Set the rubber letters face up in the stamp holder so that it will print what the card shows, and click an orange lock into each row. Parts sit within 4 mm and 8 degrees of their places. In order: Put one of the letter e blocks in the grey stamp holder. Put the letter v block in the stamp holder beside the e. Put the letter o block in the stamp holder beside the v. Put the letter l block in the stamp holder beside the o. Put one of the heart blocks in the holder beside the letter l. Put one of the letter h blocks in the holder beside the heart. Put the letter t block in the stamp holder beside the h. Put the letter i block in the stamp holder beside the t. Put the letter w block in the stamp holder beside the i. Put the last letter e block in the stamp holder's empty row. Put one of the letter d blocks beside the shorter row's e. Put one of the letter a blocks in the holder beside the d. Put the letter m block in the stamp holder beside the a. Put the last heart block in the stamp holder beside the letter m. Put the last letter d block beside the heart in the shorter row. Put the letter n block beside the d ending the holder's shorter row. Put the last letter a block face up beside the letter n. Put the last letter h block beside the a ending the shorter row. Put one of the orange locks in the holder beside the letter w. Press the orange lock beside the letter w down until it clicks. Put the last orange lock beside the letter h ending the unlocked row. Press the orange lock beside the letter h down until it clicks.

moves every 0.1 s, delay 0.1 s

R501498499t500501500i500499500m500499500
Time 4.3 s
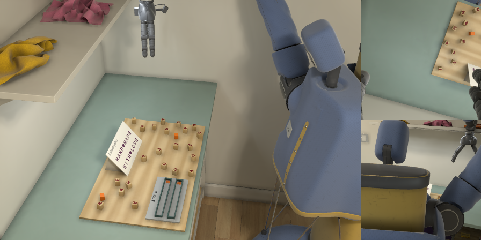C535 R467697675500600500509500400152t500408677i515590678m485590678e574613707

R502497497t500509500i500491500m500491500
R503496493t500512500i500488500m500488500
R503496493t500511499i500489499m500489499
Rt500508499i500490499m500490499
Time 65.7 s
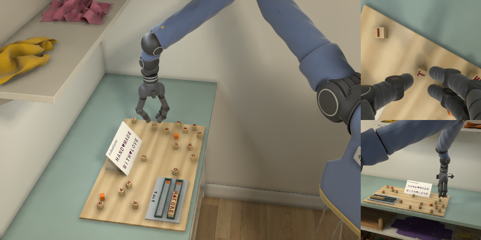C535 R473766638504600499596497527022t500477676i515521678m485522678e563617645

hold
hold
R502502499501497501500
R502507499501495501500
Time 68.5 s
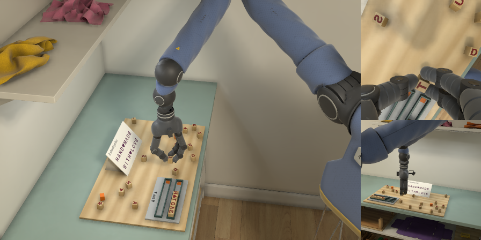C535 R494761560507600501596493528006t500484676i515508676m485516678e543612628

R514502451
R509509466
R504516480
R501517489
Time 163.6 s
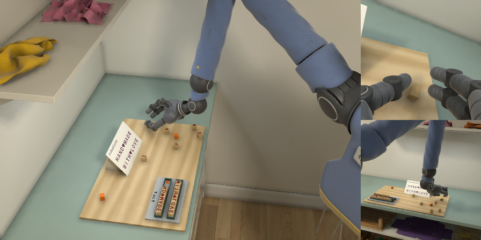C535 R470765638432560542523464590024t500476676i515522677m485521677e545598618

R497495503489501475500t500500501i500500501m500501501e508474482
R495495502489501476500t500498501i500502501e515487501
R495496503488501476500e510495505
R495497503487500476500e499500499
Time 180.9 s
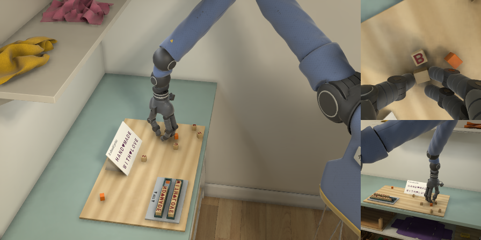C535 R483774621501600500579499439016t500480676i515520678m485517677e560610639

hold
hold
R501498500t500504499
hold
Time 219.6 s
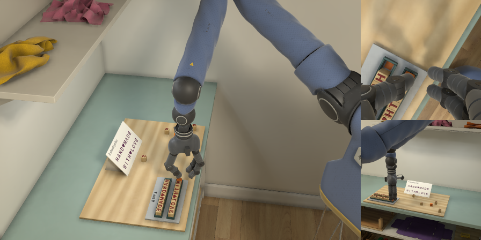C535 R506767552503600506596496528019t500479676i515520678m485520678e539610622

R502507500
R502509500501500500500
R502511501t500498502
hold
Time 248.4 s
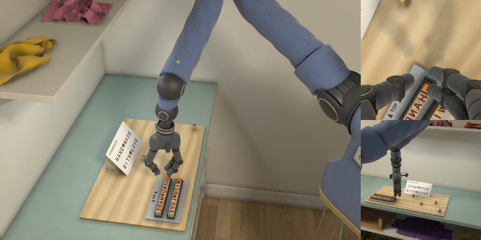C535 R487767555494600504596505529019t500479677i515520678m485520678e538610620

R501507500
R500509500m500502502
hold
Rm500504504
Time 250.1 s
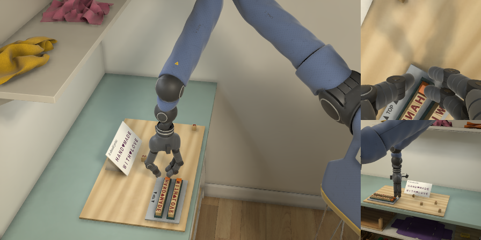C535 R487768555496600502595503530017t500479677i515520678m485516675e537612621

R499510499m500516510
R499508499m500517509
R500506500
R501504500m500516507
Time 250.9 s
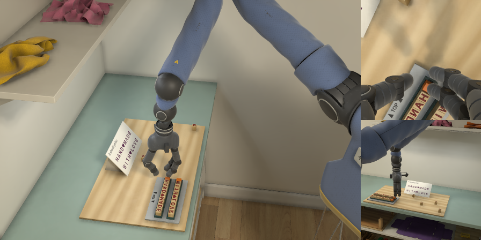C535 R486766555495600503596504529037t500472677i515526678m485536683e539609621

R502459499500500499500m500499496
R502453499499500499500m500487497
R501456499499500498500m500486498
R501467500
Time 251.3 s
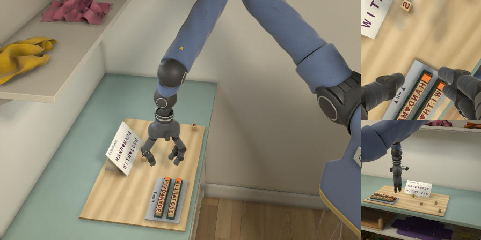C535 R487749555496600502596503529053t500463677i515535678m485541679e549601624

R500479500m500496499
R500490499
R501496499
hold
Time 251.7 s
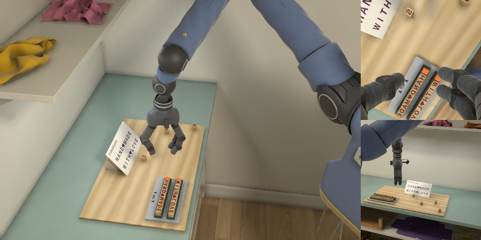C535 R486742555497600502596502529050t500463677i515535678m485536678e551598623

hold
hold
hold
hold
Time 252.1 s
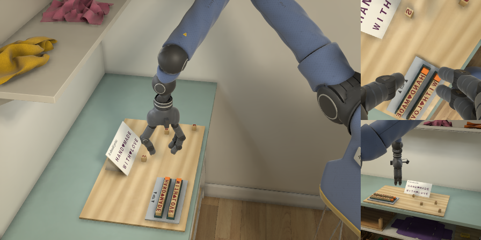C535 R487742555497600502596502529050t500463677i515535678m485536678e551598623

hold
hold
hold
hold
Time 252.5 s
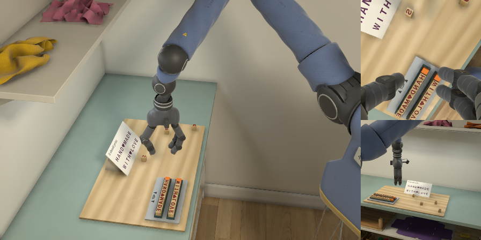C535 R487742555497600502596502529050t500463677i515535678m485536678e551598623

done
